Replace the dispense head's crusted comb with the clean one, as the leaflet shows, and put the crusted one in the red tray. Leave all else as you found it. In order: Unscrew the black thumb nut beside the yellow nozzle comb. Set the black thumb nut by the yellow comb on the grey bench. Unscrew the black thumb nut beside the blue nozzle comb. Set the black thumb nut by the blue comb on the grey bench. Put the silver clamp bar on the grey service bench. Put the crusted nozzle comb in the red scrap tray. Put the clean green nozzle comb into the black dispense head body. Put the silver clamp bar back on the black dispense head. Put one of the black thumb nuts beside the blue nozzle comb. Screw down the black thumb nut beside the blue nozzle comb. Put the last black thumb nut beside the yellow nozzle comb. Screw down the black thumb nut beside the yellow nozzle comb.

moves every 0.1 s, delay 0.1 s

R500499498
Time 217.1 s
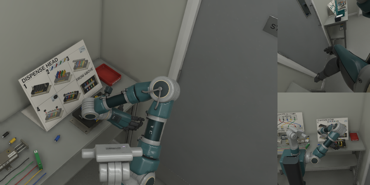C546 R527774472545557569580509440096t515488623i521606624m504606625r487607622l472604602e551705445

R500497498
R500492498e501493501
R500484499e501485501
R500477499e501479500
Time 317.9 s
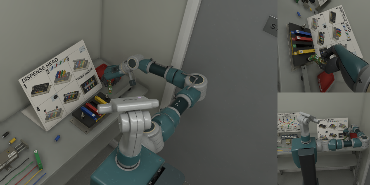C546 R501797538495597525400496495010t515534624i524559625m506559625r490543556l478541551e593735482

R511499515500519500500
R509499516501519499500
R507499517501520499500
R503499518501520500500
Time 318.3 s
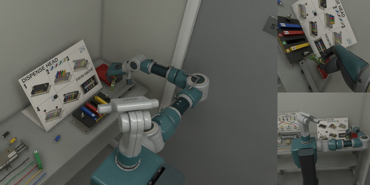C546 R505797545502597525403496523010t515534624i524559625m506559625r490543556l478541551e593734482

R501500518500520500500
R498501519500520500500
R496502519501519500500
R495501520501519500500
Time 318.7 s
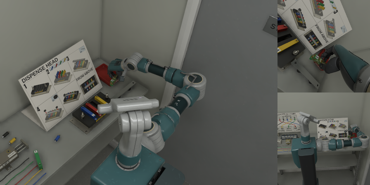C546 R506798554510597524413497549010t515534624i524559625m506559625r490543556l478541551e589737485

R494501520501520500500
R494501521500520500500
R493502520500520500500
R493501520501519499500
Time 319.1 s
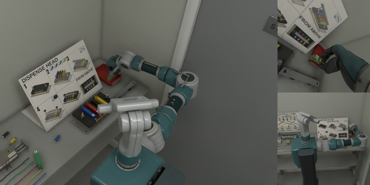C546 R504799563516597520430497571010t515534624i524559625m506559625r490543556l478541551e580741490

R494501520501519499500i497486494e474507513
R494501521500520500500
R494500522501520500500
R494503521501519499500
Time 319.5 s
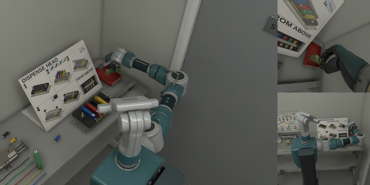C546 R501800572521597515453497588010t515534624i524559625m506559625r490543556l478541551e569744495

R494505520501518499500
R491514518500515500500
R489523516500511500500
R491524511500506500500
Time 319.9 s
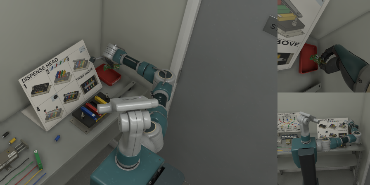C546 R498802579525596510472497596010t515534624i524559625m506559625r490543556l478541551e558747497

R495518505
R498508500501500500500
hold
R500499498
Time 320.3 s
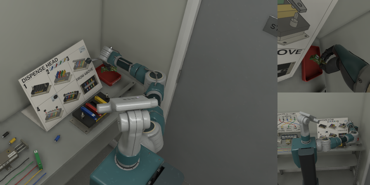C546 R496810583526596509478497597010t515534624i524559625m506559625r490543556l478541551e551751498

hold
hold
hold
R502510497501501499500
R504521496501502499500
